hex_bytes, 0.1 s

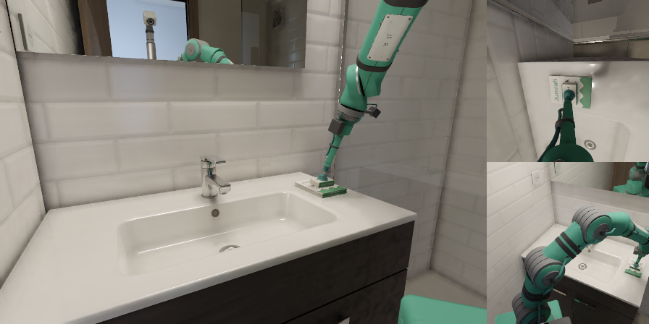R 233 232 764, -23 94 26, 52 35 -78, 0. Camera 262, 0 22 98, 100 1 0

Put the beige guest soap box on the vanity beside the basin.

800800800800800800FFF
